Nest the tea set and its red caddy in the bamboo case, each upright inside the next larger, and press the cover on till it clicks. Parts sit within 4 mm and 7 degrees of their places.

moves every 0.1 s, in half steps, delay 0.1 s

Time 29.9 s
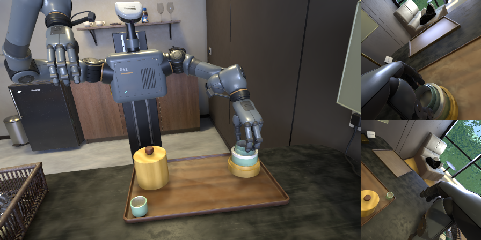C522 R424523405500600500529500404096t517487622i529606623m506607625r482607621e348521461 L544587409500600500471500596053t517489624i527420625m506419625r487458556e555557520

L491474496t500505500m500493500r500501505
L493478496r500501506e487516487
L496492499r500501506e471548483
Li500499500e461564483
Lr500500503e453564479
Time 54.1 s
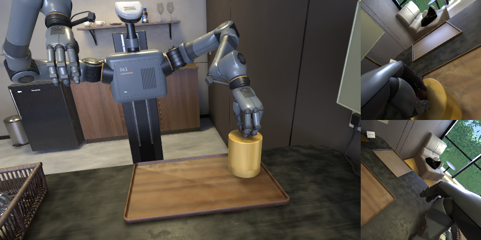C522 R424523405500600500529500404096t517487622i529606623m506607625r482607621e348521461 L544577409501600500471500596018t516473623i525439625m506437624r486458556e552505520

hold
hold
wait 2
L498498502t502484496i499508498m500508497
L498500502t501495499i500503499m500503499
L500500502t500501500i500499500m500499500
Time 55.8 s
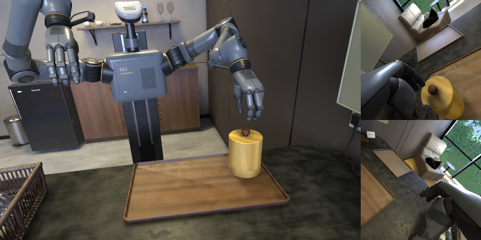C522 R424522406500600500529500404096t517487622i529606623m506607625r482607621e348521461 L548563420501600499471501596052t517488624i527420625m506419625r487460564e556501535

L509482533
L503492515r500500501
hold
L500500500
hold
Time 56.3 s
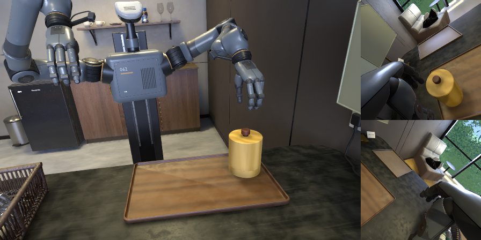C522 R424523405500600500529500404096t517487622i529606623m506607625r482607621e348521461 L549559426500600500472500596060t517492624i527416625m506416625r487460567e557501540

hold
hold
hold
hold
hold
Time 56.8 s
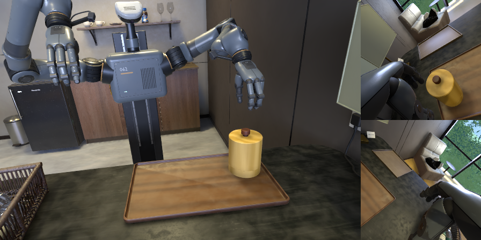C522 R424523405500600500529500404096t517487622i529606623m506607625r482607621e348521461 L549559426500600500472500596060t517492624i527416625m506416625r487460567e557501540

hold
hold
hold
hold
hold
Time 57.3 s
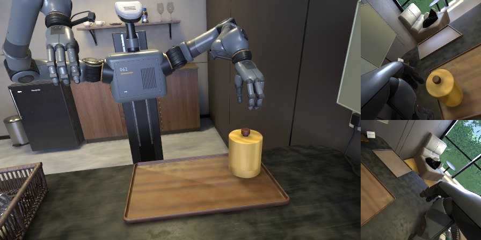C522 R424523405500600500529500404096t517487622i529606623m506607625r482607621e348521461 L549559426500600500472500596060t517492624i527416625m506416625r487460567e557501540

done
